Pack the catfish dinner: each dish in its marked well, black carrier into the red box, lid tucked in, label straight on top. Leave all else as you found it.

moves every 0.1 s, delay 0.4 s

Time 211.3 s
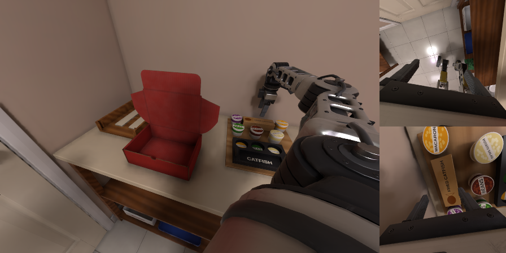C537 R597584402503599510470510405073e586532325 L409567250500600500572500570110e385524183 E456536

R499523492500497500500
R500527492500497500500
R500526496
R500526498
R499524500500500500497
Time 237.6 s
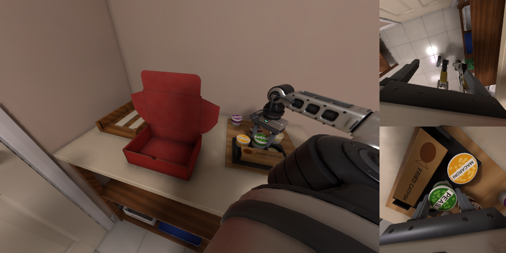C537 R578596354500600499446500584059e609541290 L409568250500600500572500570110e385524183 E456536

hold
hold
hold
hold
hold
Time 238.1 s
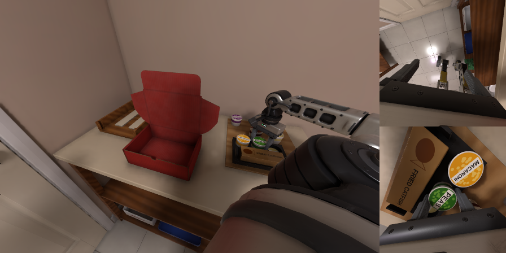C537 R578600354500600500446500584062e609541290 L409567251500600500572500570110e385524183 E456536

R500484500
R502468501e500500500
R513467506
R525475513500500500503
R537484520
R545491524e497498509
R549494525e495498515
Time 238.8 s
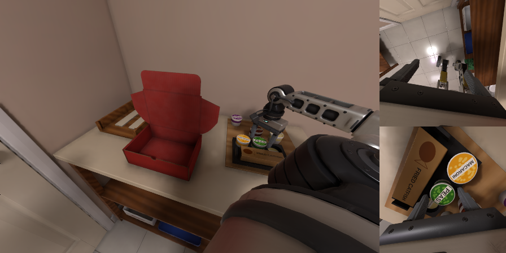C537 R579594355500600500446500584071e609540290 L409567251500600500572500570110e385524183 E456536

R546494524e494495516
R529496515e496495511
Re498500505
hold
hold
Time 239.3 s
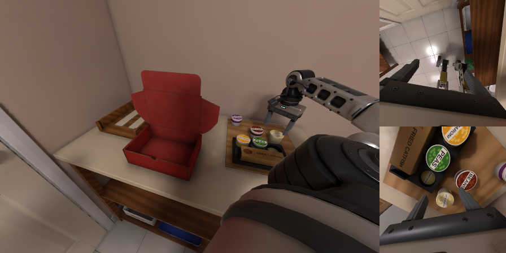C537 R598585365499600499446500584074e608539294 L409567251500600500572500570110e385524183 E456536

R500513500
R499524500
R499529500
R500527500
R500526500
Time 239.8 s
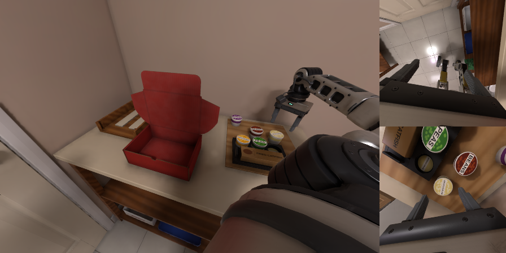C537 R606584369500600500446500584074e607538297 L409568251500600500572500570110e385524183 E456536

R500523500500500500497
R500514500500500500496
R500505500501500500497
Re500505499
R500499500500500500497
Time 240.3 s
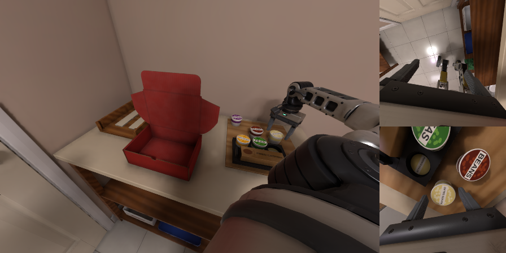C537 R605598369500600500446500584074e607539297 L409568251500600500572500570110e385524183 E456536

hold
R500500500500500500497
R500500500
R500500500500500500497
hold
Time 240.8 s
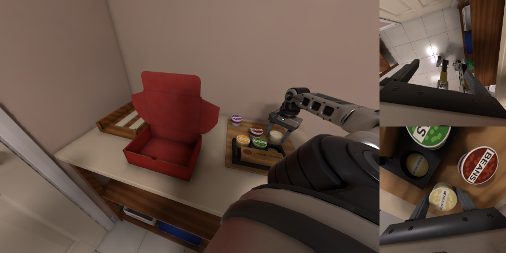C537 R605602369500600500446500584065e607541297 L409568251500600500572500570110e385525183 E456536

R500500500500500500497
hold
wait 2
R500486500
R500472500
R500465499
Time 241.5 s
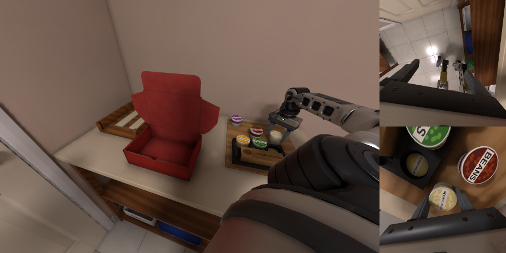C537 R605602369500600500446500584059e607541297 L409568250500600500572500570110e385525183 E456536

R499466498
R497472493e502501496
R493480486
R487491476
R482499468
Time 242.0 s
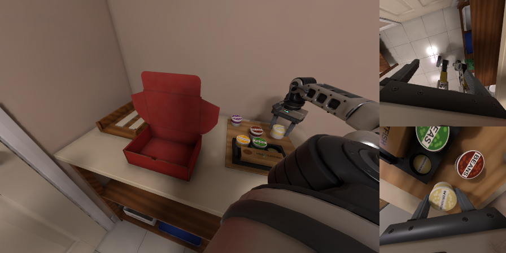C537 R605591369500600500446500584059e607539296 L409568251500600500572500570110e385525183 E456536

R480503464
R481504466e507495470
R488503478
R495501492
hold
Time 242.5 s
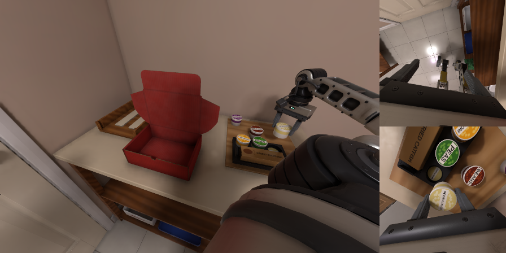C537 R599583357500600501446500584059e610539288 L409567251500600500572500570110e385524183 E456536

hold
R499509500
R499519500
R499525500
R500524500
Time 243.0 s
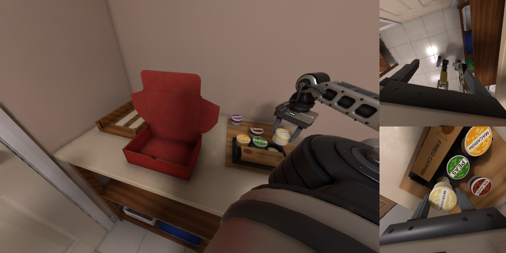C537 R595584350500600500446500584059e612538280 L409567250500600500572500570110e385524183 E456536

R500520500
R500515500500499500500e499506502
R500512500
R500510500500500500500
R500506500
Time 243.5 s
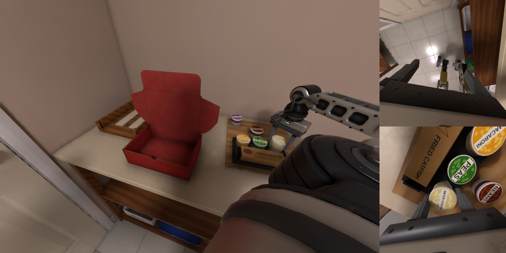C537 R595595350500600500446500584059e612538279 L409567250500600500572500570110e385524183 E456536

R500502500500500500512
R500500500
hold
hold
hold
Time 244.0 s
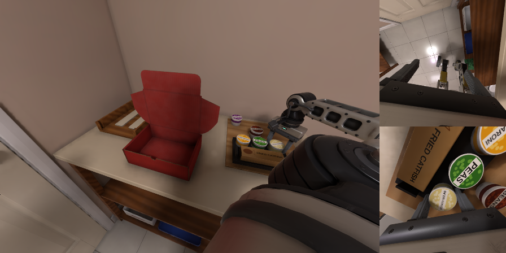C537 R595600350500600500446500584059e612540280 L409567251500600500572500570110e385524183 E456536

hold
R500482500
R498464499500498500500
R488462494500489500500e501495497
R477469489500478500495e500499499
R465476483500466500500e500497499
R456481478500457500494e500493500
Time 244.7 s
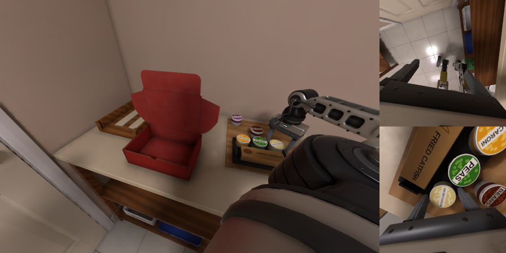C537 R595595350500600500445500584071e612539279 L409567250500600500572500570110e385524183 E456536

R451484476500453500500e500490503
R450484478500452500497e500485508
R450485480499452500500
R449486481499452501495
R449487483499452501500
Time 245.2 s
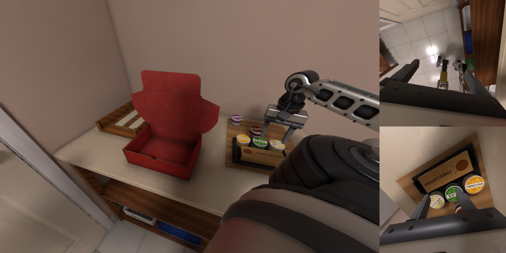C537 R578581341500600501409500542062e612537278 L409567251500600500572500570110e385524183 E456536

R450487486500453500496e488502541
R450487488500453500500e482503548
R450487489499453501496
R450487490499452501500
R450488489500452500495
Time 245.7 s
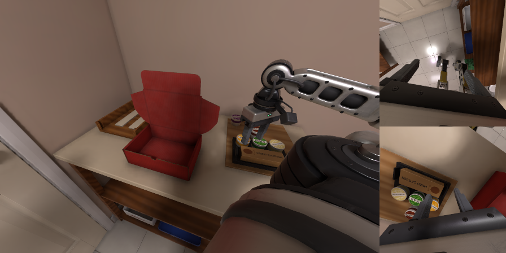C537 R551573331500600500411500455050e610532289 L409567251500600500572500570110e385524183 E456536

R451487488500453500500
R451486486499453500497
R451485484499454501500
R450484481500454501496e442490536
R450482479500454501500e436488530
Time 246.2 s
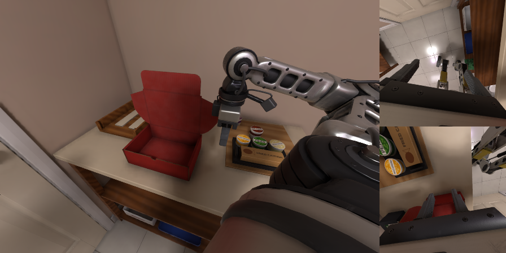C537 R524566325501600501479501402041e595531316 L409567250500600500572500570110e385524183 E456536

R450481477500455500496e433484523
R451481474500455500500e438475514
R452480472500455501497e442467504
R452479472500455501500e445465497
R452479473500454500496e445471493
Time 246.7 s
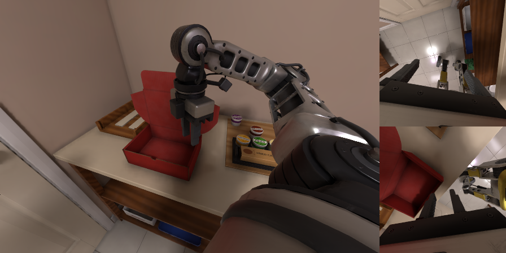C537 R498557315500600500561500421030e565527338 L409567250500600500572500570110e385524183 E456536

R452480472499454500500e447470486
R452480472499455500497e449475482
R452479472500455501500e451477478
R455481474500457501500e455482476
R472488484500473501500e473490484
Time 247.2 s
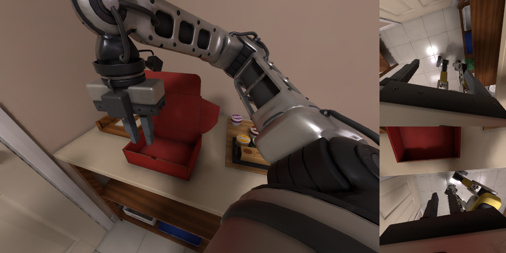C537 R472546300501600500600499493023e533511339 L409567251500600500572500570110e385524183 E456536

R491497495500490501500
hold
hold
hold
hold
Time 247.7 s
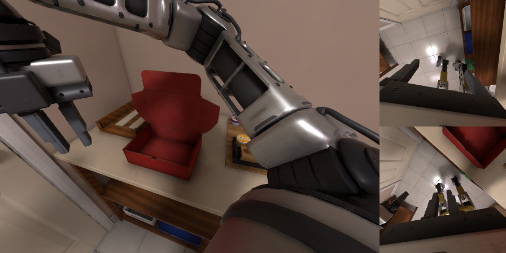C537 R452537289501600500583499556020e509500329 L409567251500600500572500570110e385524183 E456536

B500500503
B500500514
B500500529
R499500499 B500500543
L499500499 B500500555
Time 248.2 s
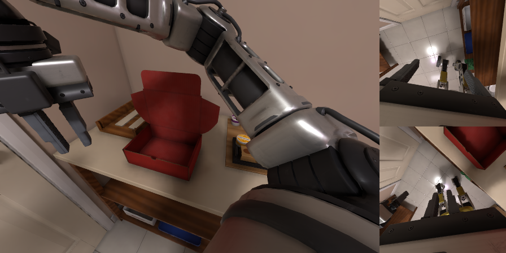C537 R452537289500600500583500556020e509500329 L409567251500600500572500570110e385524183 E456536

R499500499 L500500499 B500500565
L500500499 B500500571
L500500499 B500500573
B500500571
B500500567
